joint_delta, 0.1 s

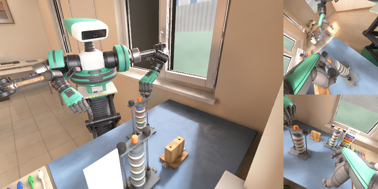R joints 68 65 -58 134 69 -63 54, 415 -87 234, -10 31 -94, 94 34 1, 49, tips 15 3 124, 15 90 125, 6 44 75, -10 40 66, -22 39 59. L joints -39 102 51 116 125 -63 -48, 416 237 254, 1 1 -100, -24 97 1, 14, tips 15 -27 124, 15 -67 125, 6 -45 62, -10 -43 56, -22 -42 51. Torso joints 244. Base. Camera 1095 -56 583, -85 33 -41, 38 92 -5

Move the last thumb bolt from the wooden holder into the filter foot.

R500499500498501500499500t500500500i500500500m500500500r500500499l500500500 L448592516403621403243486t502479493i504520493m500500500r500500500l500500500 B500500500
